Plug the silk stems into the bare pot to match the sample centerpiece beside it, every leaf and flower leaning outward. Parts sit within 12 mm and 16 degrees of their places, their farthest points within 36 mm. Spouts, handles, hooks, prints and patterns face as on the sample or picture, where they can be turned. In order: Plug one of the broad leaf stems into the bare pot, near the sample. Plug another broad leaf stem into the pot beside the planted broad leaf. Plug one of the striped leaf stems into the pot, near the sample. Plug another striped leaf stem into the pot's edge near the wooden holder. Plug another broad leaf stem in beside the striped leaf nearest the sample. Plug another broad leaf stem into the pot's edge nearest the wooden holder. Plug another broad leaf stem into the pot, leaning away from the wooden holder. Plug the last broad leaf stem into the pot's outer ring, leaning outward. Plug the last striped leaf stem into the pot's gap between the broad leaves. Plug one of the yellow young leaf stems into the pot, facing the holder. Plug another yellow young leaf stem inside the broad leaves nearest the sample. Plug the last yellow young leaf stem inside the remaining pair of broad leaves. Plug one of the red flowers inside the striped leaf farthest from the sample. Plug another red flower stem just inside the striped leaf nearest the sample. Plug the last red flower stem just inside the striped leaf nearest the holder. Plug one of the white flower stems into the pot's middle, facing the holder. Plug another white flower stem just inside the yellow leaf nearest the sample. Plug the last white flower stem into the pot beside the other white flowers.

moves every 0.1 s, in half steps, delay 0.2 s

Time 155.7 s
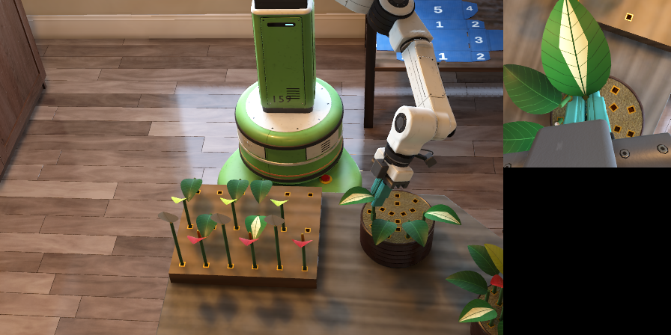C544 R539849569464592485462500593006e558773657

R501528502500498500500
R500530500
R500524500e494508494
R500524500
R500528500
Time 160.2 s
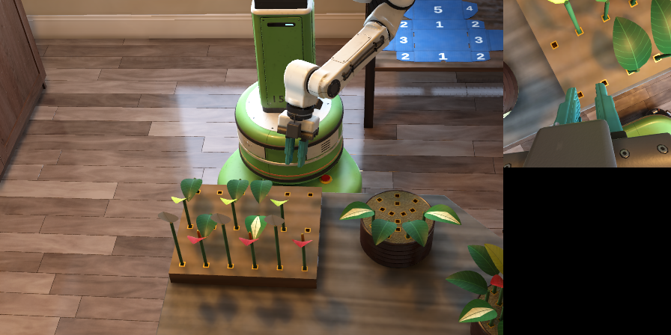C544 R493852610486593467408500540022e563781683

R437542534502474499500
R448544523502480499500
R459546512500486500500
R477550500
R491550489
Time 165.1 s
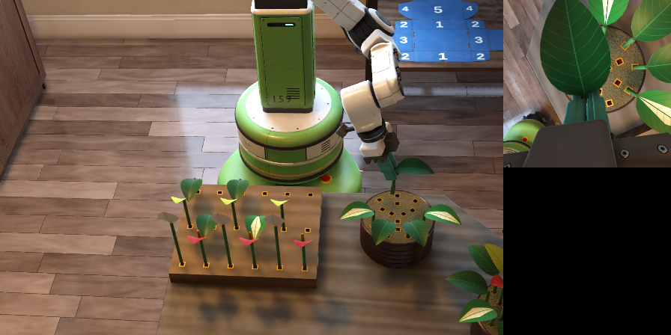C544 R554843582535593486463500407006e549798672

R554512481498462497500
R540514486499462498500
R526518492499470498500
R511520496
R503516501
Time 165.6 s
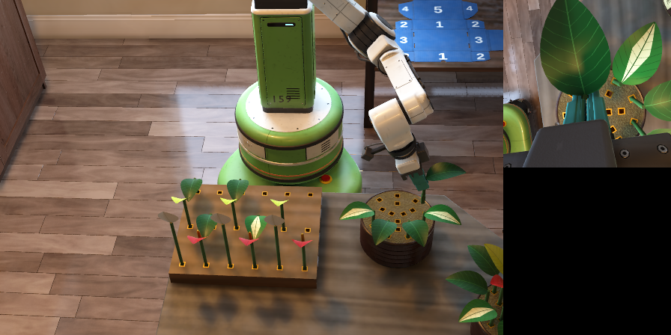C544 R570846576539592499498500400006e547793660

R500508500500500500500
hold
hold
R498498501
R498506501
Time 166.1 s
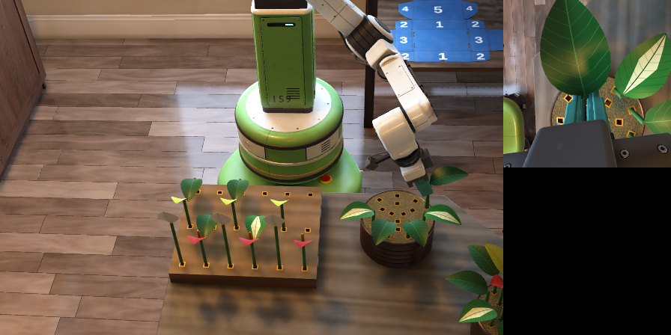C544 R572850576540592502504500400006e546794659

R497522499
R497528499
R498524501498500501500
R500522500
R500526500
R499530498500498500500
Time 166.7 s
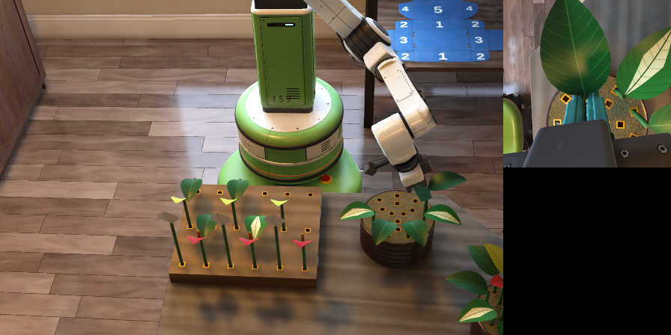C544 R571854576539592502504500400006e544795659

R498534501500494500500
R498532501498490501500
R499526498498484501500
R499520498501480502500e493492476
R499516498501480502500e494490478
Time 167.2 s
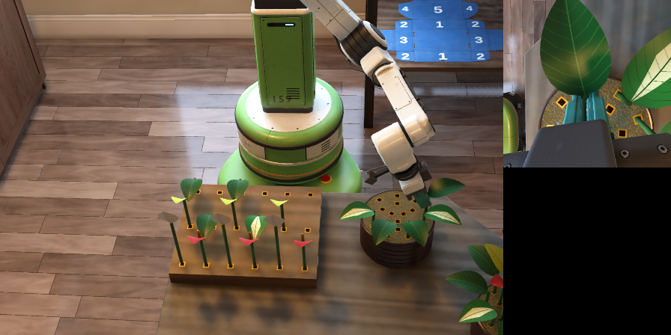C544 R571860576540592503507500400006e542797657

R500514500498484501500e495496487
hold
R498514501
hold
hold
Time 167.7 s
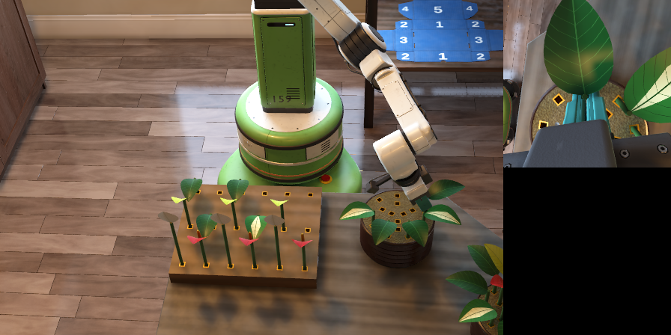C544 R572862576539592509523500403006e541795652

R498504501499516503500
R497500502499528503510
R497498502498522501500
hold
hold
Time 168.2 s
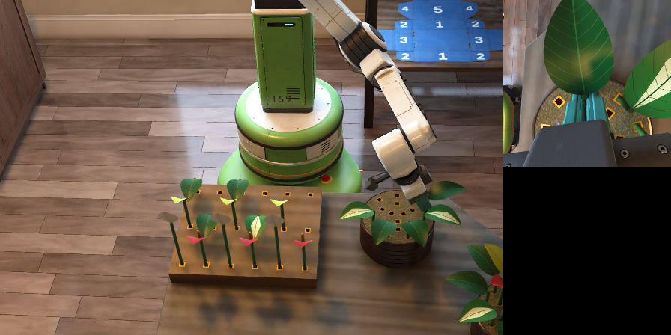C544 R572863576539592505513500401006e542796655

hold
R500500500
R500498500501502502500
R497490499500506500500
R494480501500510500500
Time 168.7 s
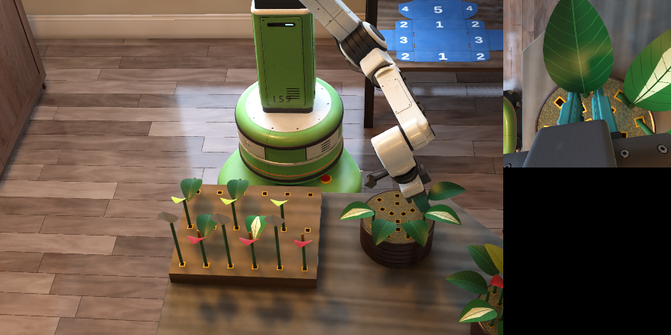C544 R571863576539592503509500400016e542797657

R487472501
R484464500
R481456499
R478450501500504500505
R465452507500516500500e513496518
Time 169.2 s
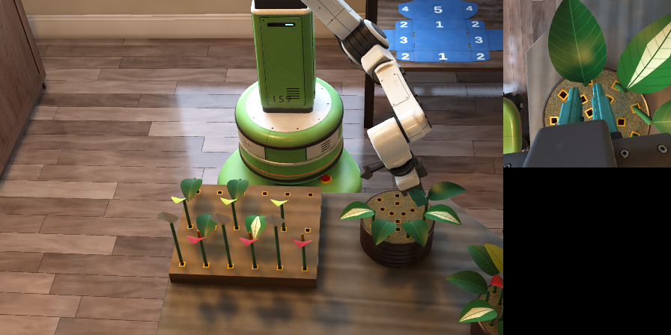C544 R568856576539592501504500400016e543797658

R452460514500530500500e514504531
R439470522501536502500e510512541
R426478529501538502500e504518544
R416484535501538502500e500522544
R411488538501538502500e497522543
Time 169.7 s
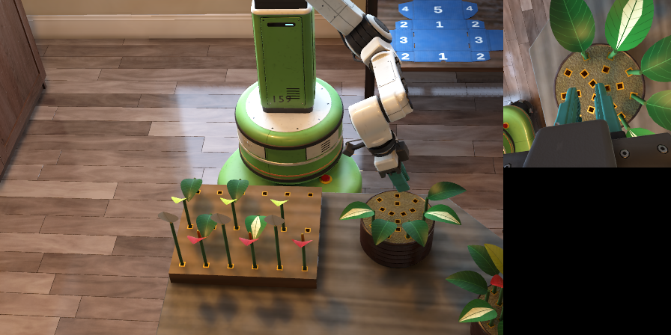C544 R556845579538592493482500402021e546797665

R407494542501538502500e496522541
R401500545501540502500e492522539
R398504547503540501500e492520535
R398506547503538501500e492516530
R399510549501538502500e492514526
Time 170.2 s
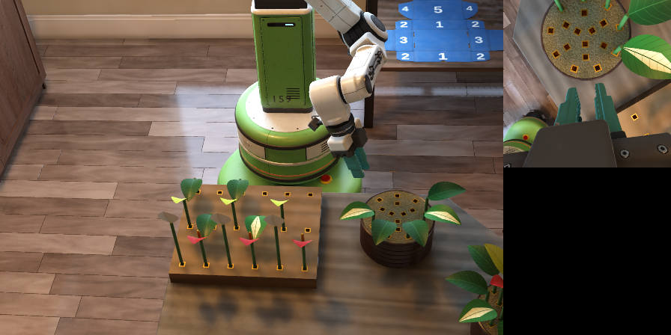C544 R531843590532593480448499415021e545803676

R399512549501538502500e492512523
R398516547501538502500e493510516
R398518547503538501500
R400522546503538501500
R400524546501538502500
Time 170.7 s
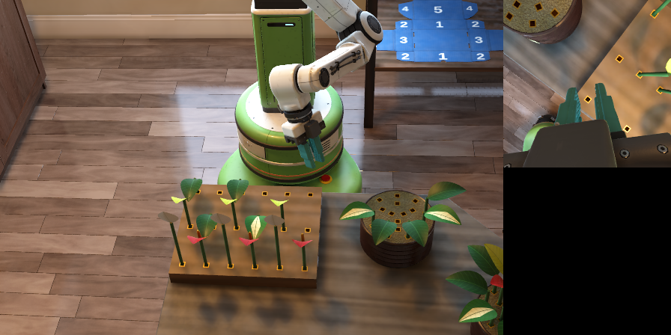C544 R504846603522593470421500439021e543807683

R401528545501538502500
R403530544503538501500
R407532540503540501500
R414534536500540500500
R423538531501538502500
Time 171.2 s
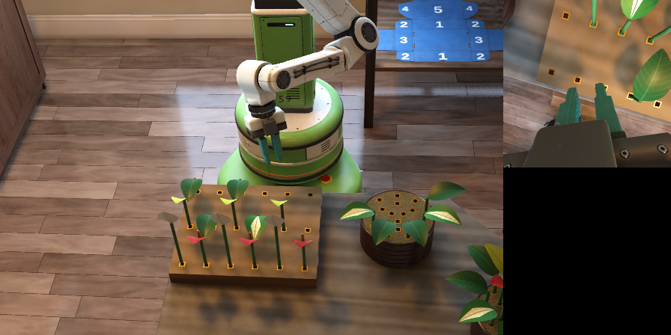C544 R477853615511593466405500470021e541809682

R431540524503538501500
R443544517503538501500
R456546507500536500500
R476548495500522500500
R490548487
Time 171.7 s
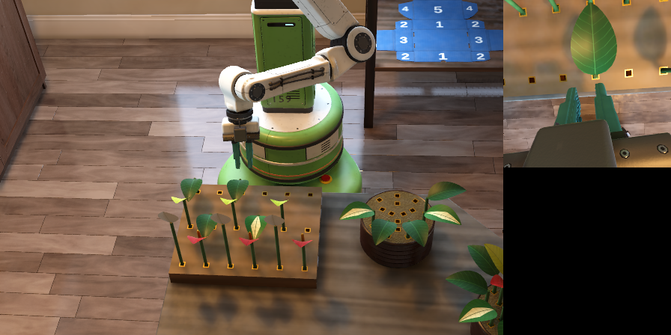C544 R459864622498594465400500506021e537810675

R495542484
R499534487
R501524490
R500516493
R498508497
